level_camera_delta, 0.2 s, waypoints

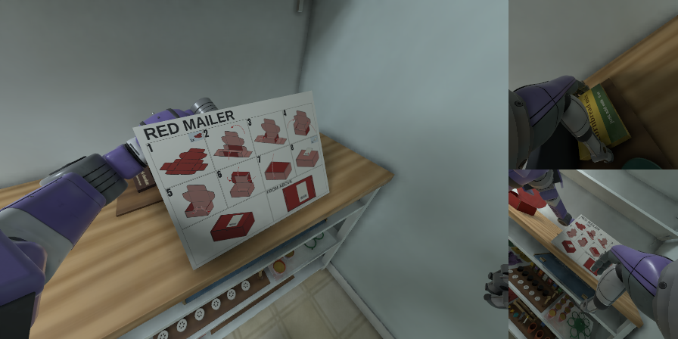R 324 268 31, -35 87 35, -63 -50 60, 67, tips 15 6 124, 21 88 126, 4 88 125, -13 88 121. L -168 374 546, -1 100 3, 50 3 -86, 96, tips 16 22 117, 21 -112 120, 4 -111 122, -13 -111 120. Base. Head 26 40. Camera 395, 0 64 77, 100 0 0

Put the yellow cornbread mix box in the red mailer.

R500500500500500500499t500500500i500500500m500500500r500500500 L500487500500500500500t498496502i500509504m500502501r500504501 B500500500
